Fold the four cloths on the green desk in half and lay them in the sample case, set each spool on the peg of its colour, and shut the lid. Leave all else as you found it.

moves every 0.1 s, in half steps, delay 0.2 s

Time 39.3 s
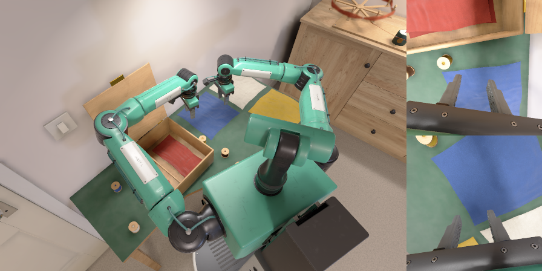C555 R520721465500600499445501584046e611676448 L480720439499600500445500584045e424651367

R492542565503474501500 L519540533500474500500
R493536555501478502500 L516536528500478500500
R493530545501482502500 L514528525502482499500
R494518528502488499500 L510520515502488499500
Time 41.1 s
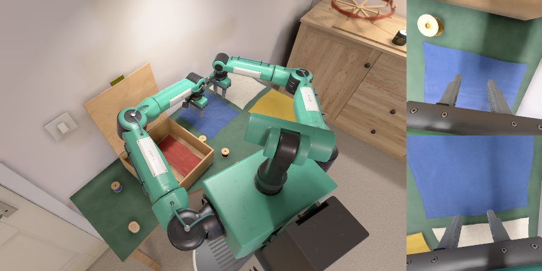C555 R518734485500600500425500566046e604681448 L486733449500600500425500566045e433659375

R501512497 L499512498
R501522494 L499522498
R501530494 L499530498
R501532494 L498532497
R501530497 L499532498
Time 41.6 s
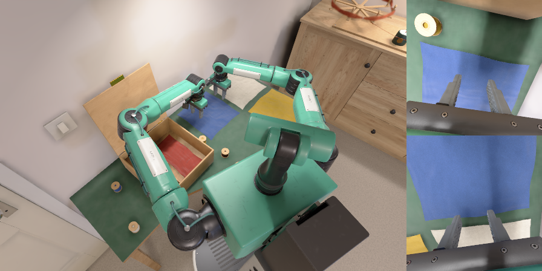C555 R518738485500600500425500566046e604683448 L485737450500600500425500566045e434662375

R499530496 L499530498
R499528496 L499528498
R501524497 L499526498
R501524497 L499524498
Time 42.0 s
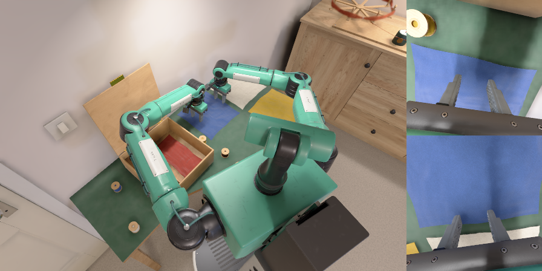C555 R518746484500600500425500566046e604686448 L485745450500600500425500566045e434666376

R499522496 L499522498
R499518496 L499520498
R501516497 L499518496
R501514497 L499516496e509506506
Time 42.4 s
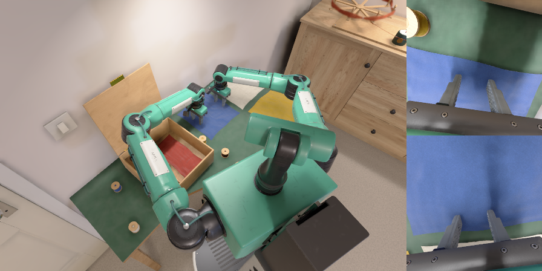C555 R518751484500600500425500566046e604689448 L485750450500600500425500566045e435669377

R499508498 L499510498e508502505
R499508498 L499504498e505506504
L499504498e505508504
Le505508504
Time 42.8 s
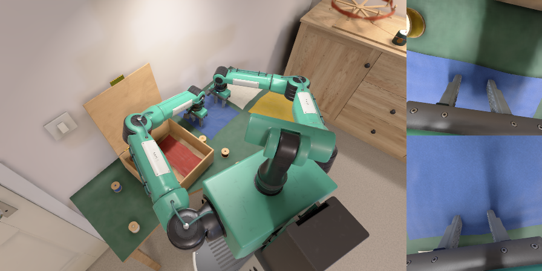C555 R518753484500600500425500566045e604690447 L485753450500600500425500566045e435670377

hold
hold
R501506497500500500492 L499502498500500500492
R501504497500500500490 L499502498500500500490
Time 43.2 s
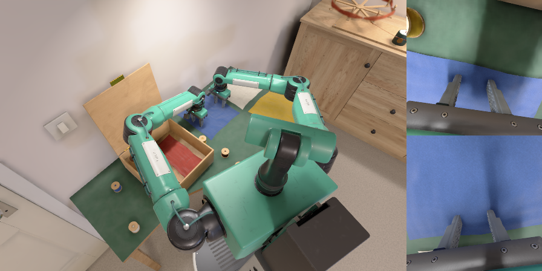C555 R518753484500600500425500566045e604690447 L485754450500600500425500566045e435670377

hold
R499502498500500500497
hold
R499504496500500500495 L499504498500500500492
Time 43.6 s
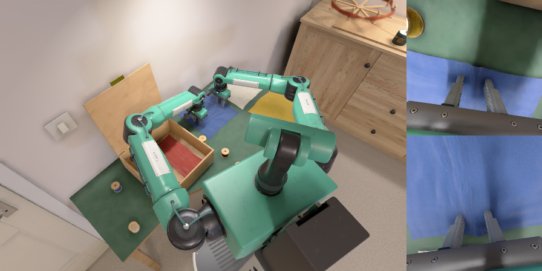C555 R518753484500600500425500566033e604690447 L485754450500600500425500566036e435670377

hold
hold
R499504498499500498495 L499502496500500500496
Re493498500
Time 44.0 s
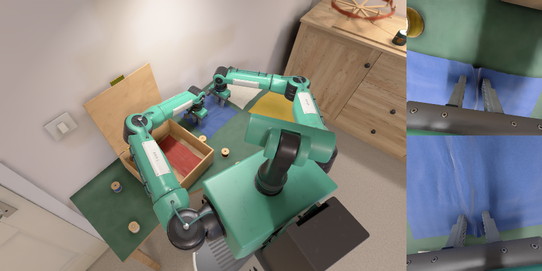C555 R518753484500600500425499566029e604690447 L485754450500600500425500566028e436670377

L499504498
hold
R501504497
R501504497500500500495 L499502498500500500494
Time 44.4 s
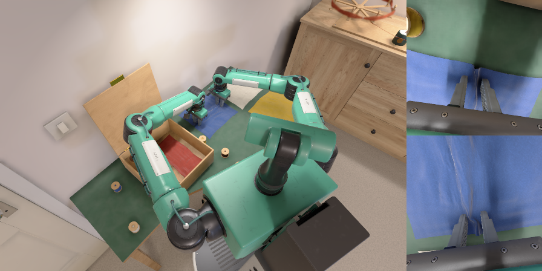C555 R518753484500600500425500566024e604689448 L485754450500600500425500566024e436670377

hold
hold
R501504497500500500494 L499504496500500500495
hold
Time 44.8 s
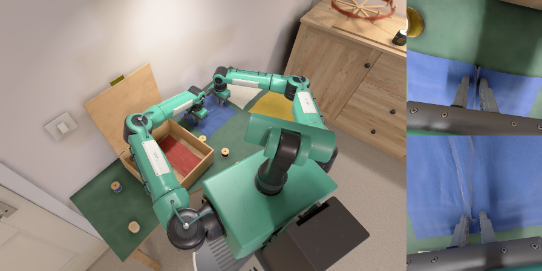C555 R518753484500600500425500566019e604689448 L485754450500600500425500566019e436670377

hold
R501504497500500500493 L499502498500500500493
R501504497500500500493 L499502498500500500493
L499504496500500500504
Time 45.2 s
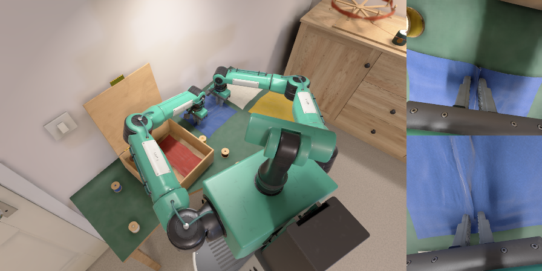C555 R518752484500600500425500566008e604689447 L485754450500600500425500566006e436670377

L499504496500500500495
hold
hold
hold
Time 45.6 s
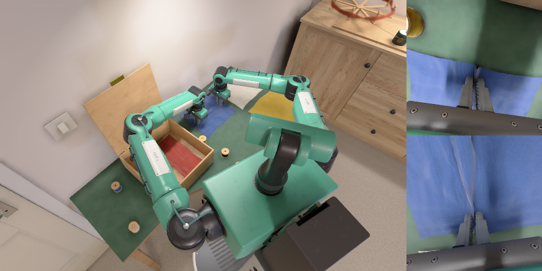C555 R518752484500600500425500567007e604689447 L485754450499600500425499566002e436669377

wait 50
R501498497 L499496498
R501490497 L499490498
R501478497 L501476497
R499466496 L499462496
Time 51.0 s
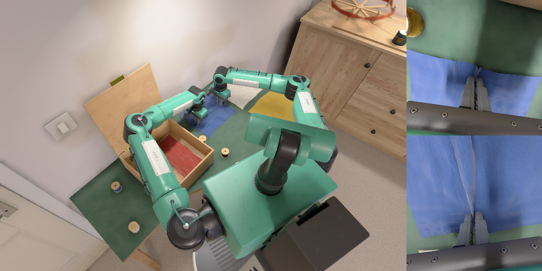C555 R518752484500600500425500566005e604689448 L485753450499600500425500566002e436669377

R499456496500500500495 L499456496
R498452497 L501454497
R499452496 L501454497
R501454497 L501452497
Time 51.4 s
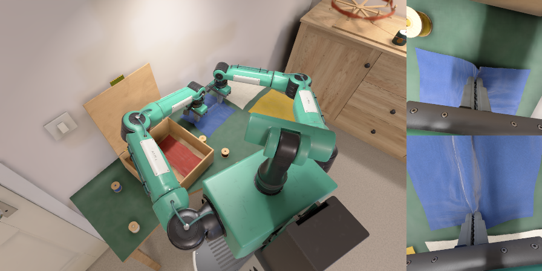C555 R518743484500600500425500566003e605686448 L485744450499600500425500566002e435664376

R501454497e497478502 L502454496
R499454496e497474502 L501454494
R502454496 L501454494
R502454496 L501454494
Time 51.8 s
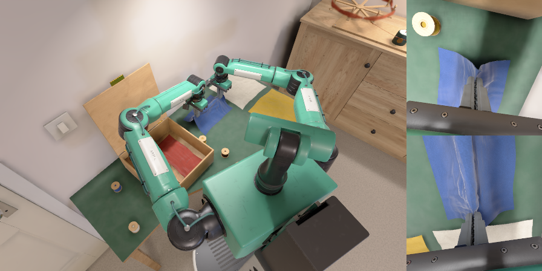C555 R518733484500600500425500566003e605680448 L486734450500600500425500566002e434659375

R503454493 L504454495
R506456491 L505454492
R506454491 L506456491
R508454490 L508456490
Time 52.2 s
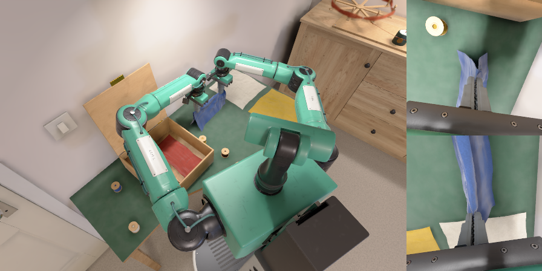C555 R520722483500600500425500567003e606677448 L487723449500600500425500566002e434654374

R510460489 L508460487
R508464490 L508464490
R505472492 L506472491
R503482493 L503482493
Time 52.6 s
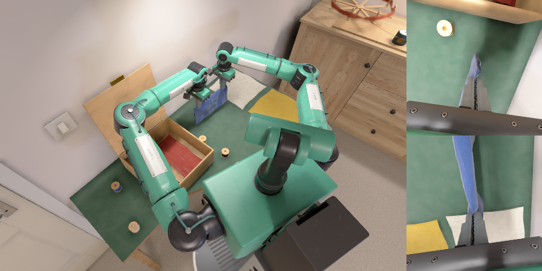C555 R521715481500600500425500566003e608673448 L489716447500600500425500566002e434649373

hold
L501496497
R501498497
hold
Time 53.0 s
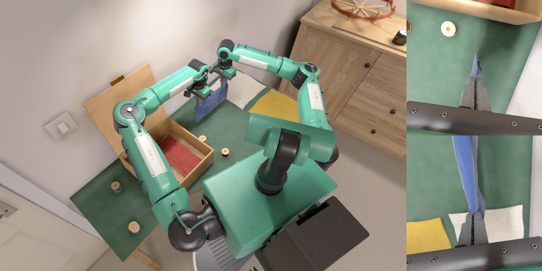C555 R522713481500600500425500566003e609672448 L489713447500600500425500566002e434648373

hold
L498498497
hold
hold
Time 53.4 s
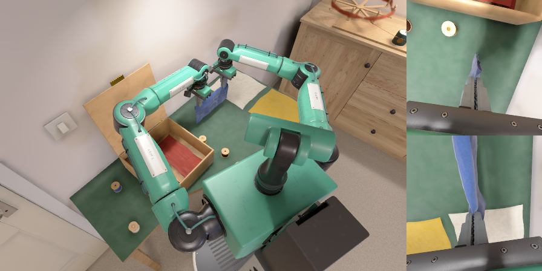C555 R522713480500600500425500566003e609672448 L489713447500600500425500566002e434648373

hold
hold
hold
hold
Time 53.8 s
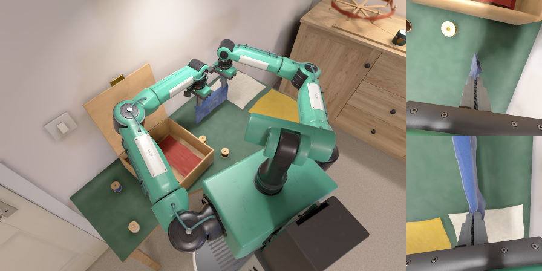C555 R522713481500600500425500566003e609672448 L489713447500600500425500566002e434648372

hold
hold
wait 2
R499494496 L499496496500502500500
R502490492500504500500 L498492497500506500500
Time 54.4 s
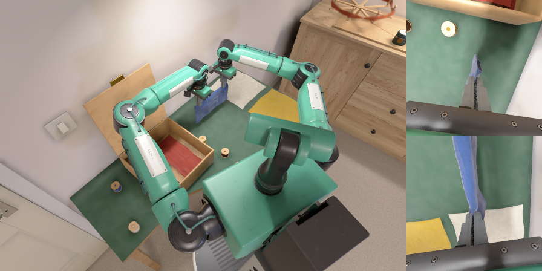C555 R522713481500600500425500566003e609672448 L489713447500600500425500566002e434648372

R505484485500508500500 L497486495500508500500
R507480481500510500500 L496480493500510500500
R508474476500514500500 L495474492500514500500
R507468471499516498500e508480497 L492470491500518500500
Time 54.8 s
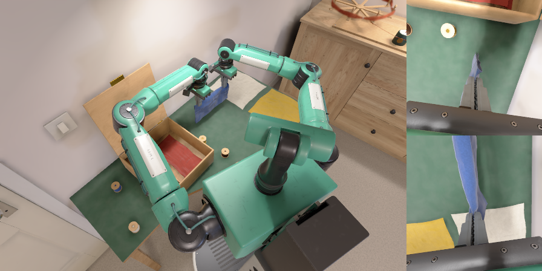C555 R523710478500600500429500570003e610672448 L489711446499600500429500570002e434647372

R509464466499520498500e508478497 L491466489500520500500
R508462461500522500500e512486497 L490464488500520500500
R509462458500522500500 L490462488500522500500
R508462457499524498500 L488464489500524500500
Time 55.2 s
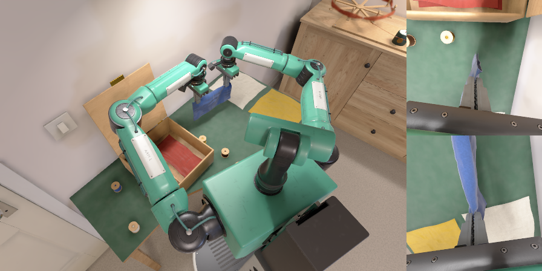C555 R525703471500600500440500580002e613668447 L487704445499600500440500580002e432644370

R502464456500524500500 L486468490500524500500
R498468453500524500500e501476497 L483472489500526500500
R497476454499524498500e504466495 L482476490500526500500
R495480456499524498500e498472497 L482480490500524500500
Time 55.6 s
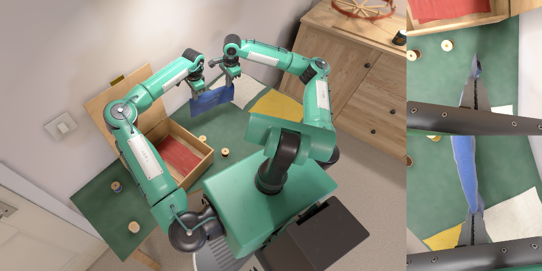C555 R526696462500600500456500590002e615663446 L484697443500600500456500590002e430642367

R492486455500526500500 L480486491500524500500
R489490454500526500500 L480492494500524500500
R487494454500524500500 L478494493500524500500
R484494453500524500500 L477494491500524500500
